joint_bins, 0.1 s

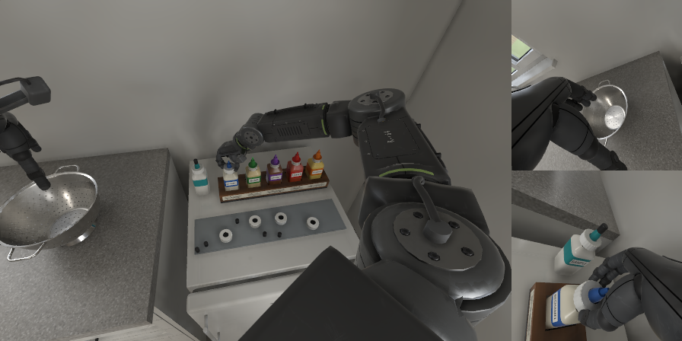R joints 78 63 -104 86 83 -29 4, 569 -341 138, -1 0 -100, 93 38 -1, 33, tips 12 15 104, 20 61 105, 5 61 105, -9 36 47, -18 35 43. L joints 135 23 -116 107 -89 66 -98, 510 32 447, 0 0 -100, -100 0 0, 81, tips 13 10 103, 18 -89 104, 3 -90 105, -11 -90 102, -24 -88 86. Torso joints 871. Base. Head -42 47. Camera 113 -54 691, 51 -45 -73, -67 -75 0

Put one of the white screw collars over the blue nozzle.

117 124 142 136 94 98 186 56 128 128 128 128 128 128 128 128 128 128 128 128 128 128 128 128 128 128 128 128 128 128 255 128 128 128 128 128 128 128 128 128 128 128 128 128 128 128 128 128 128 128 128 128
